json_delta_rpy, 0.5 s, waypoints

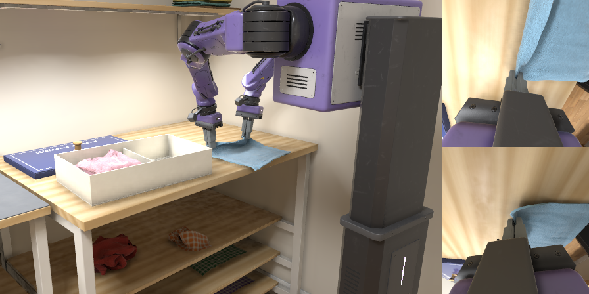R 626 -170 46, -3 17 -98, -87 -49 -6, 6. L 594 21 44, 2 -14 -99, -99 -16 0, 5. Base. Camera -631 872 455, 78 -57 -27, -59 -81 1

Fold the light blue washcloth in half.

{"right": {"position": {"x": -1.6, "y": -0.2, "z": 17.6}, "rotation": {"roll": -1.9, "pitch": -0.4, "yaw": 3.8}, "grip": 0.05}, "left": {"position": {"x": -20.0, "y": -6.6, "z": 18.9}, "rotation": {"roll": 2.1, "pitch": 0.4, "yaw": 2.6}, "grip": 0.00}, "base": {"forward": 0.1, "left": 0.0, "turn_left": 0.0}}
